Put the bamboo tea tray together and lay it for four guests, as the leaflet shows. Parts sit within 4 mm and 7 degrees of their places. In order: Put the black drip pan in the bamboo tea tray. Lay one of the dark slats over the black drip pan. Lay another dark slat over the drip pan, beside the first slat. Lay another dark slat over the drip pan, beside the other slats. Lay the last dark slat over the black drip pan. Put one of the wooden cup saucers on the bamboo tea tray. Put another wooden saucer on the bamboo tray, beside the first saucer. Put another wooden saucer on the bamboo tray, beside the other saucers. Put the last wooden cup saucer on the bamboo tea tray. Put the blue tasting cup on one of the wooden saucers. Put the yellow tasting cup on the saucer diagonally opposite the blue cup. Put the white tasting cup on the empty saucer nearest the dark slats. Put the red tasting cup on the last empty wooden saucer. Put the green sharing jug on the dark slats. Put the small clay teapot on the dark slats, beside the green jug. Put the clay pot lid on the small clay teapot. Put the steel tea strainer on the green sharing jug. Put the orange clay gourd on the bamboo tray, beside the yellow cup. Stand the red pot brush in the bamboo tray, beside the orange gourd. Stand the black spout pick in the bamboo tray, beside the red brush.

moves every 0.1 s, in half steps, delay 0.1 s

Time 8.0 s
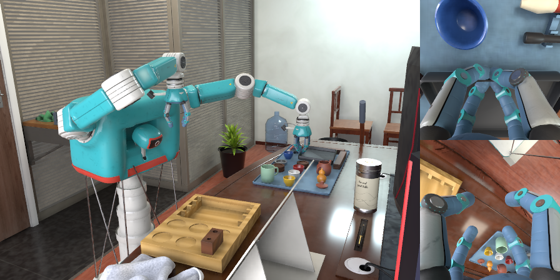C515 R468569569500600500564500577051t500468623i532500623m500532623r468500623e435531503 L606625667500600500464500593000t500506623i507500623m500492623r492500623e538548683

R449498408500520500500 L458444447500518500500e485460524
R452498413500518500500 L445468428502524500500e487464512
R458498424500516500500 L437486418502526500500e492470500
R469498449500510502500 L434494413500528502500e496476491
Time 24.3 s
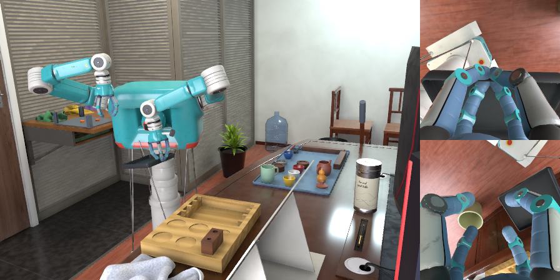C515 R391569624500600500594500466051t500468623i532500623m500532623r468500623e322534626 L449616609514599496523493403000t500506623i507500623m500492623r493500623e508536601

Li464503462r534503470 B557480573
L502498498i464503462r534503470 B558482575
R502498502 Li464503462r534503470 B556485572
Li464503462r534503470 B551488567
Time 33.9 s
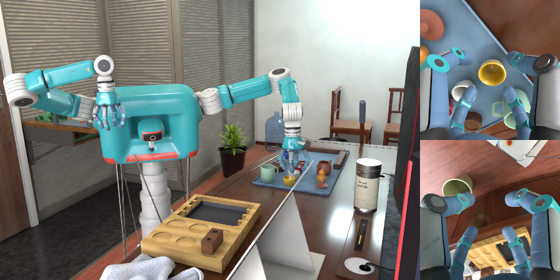C515 R410569571500600500600500493051t500468623i532500623m500532623r468500623e341534558 L582618584504600496466498406054t500533623i534500623m500466623r467500623e576543654

L578496579502476502500
L578496579502476500500
L576496579502478500500e491500547
L576496579502478502500
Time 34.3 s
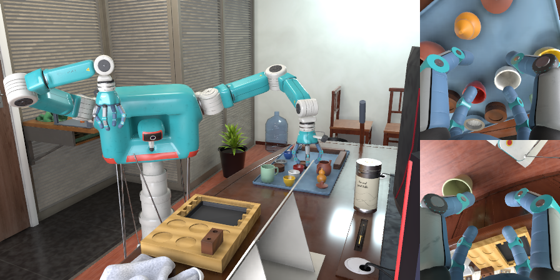C515 R410569571500600500600500493051t500468623i532500623m500532623r468500623e341534558 L599618601504600498483499402054t500533623i534500623m500466623r467500623e574542666

L576496579502478502500
L576498579502476500500
L574498578500476500500
L576498579500476502500
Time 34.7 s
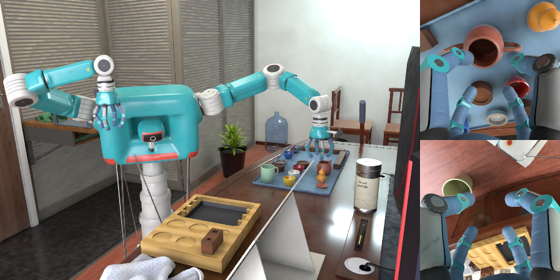C515 R410569571500600500600500493051t500468623i532500623m500532623r468500623e341534558 L613618616503600499498499400054t500533623i534500623m500466623r467500623e573541671

L578498579502478502500
L576500577502478500500
L574506576502476500500
L573512574500478502500
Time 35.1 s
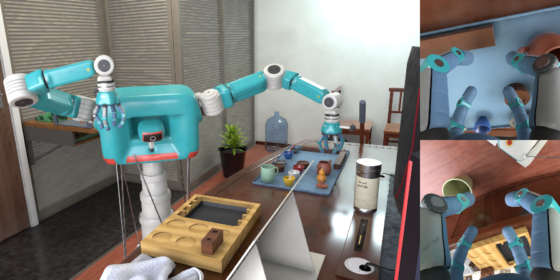C515 R410569571500600500600500493051t500468623i532500623m500532623r468500623e341534558 L632618635501600500518500402054t500533623i534500623m500466623r467500623e574542670

L566518566500480502500
L556518556500482500500
L539512538500488498500
L522506521500494498500
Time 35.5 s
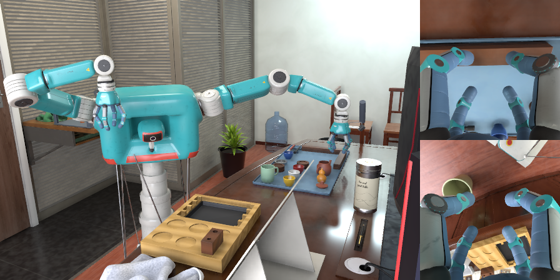C515 R410569571500600500600500493051t500468623i532500623m500532623r468500623e341534558 L644622646500600500530500405054t500533623i534500623m500466623r467500623e576547663

L508502510
hold
hold
hold
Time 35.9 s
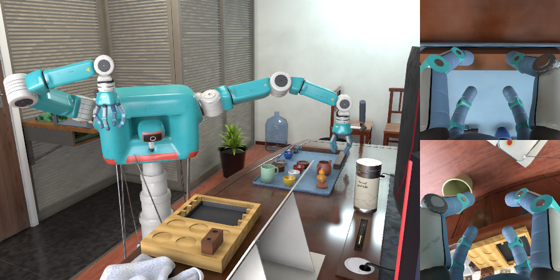C515 R410569571500600500600500493051t500468623i532500623m500532623r468500623e341534558 L646623648500600500532500405054t500533623i534500623m500466623r467500623e577549660

L500508500
L500520500498500502500
L500530502
L500534500
